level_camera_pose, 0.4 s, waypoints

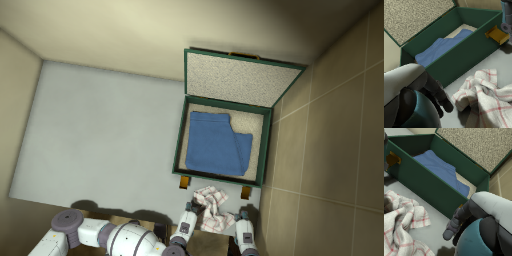R 195 1210 -236, 1 100 0, 8 0 100, 37, tips 21 29 153, 30 86 154, 6 87 154. L -15 1222 -207, 0 100 0, -25 0 -97, 36, tips 22 -29 153, 30 -86 155, 6 -86 154. Base. Camera 1330, 0 99 15, 100 0 0
R549803191501600500508500600037t500500500i500500500m500500500 L496806198500600500475500403036t500500500i500500500m500500500 B500500500

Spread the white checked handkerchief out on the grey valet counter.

R545811195500600501492499600045t500496500i500504500m500504500 L499815198500600500462500407036
